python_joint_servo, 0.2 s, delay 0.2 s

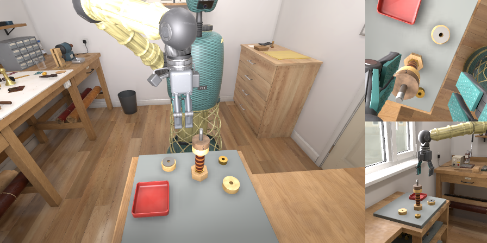R joints 140 34 47 94 -50 -80 -48, 757 -197 269, 1 1 -100, -100 3 -1, 74. Torso joints 497. Camera 1195 -246 549, -82 10 -56, 13 99 -2
arm.servo_j([2.451, 0.589, 0.822, 1.634, -0.876, -1.394, -0.834])
arm.gripper.move(0.074)
torso.move(0.497)

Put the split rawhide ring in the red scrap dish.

arm.servo_j([2.375, 0.495, 0.840, 1.573, -0.866, -1.343, -0.807])
torso.move(0.496)
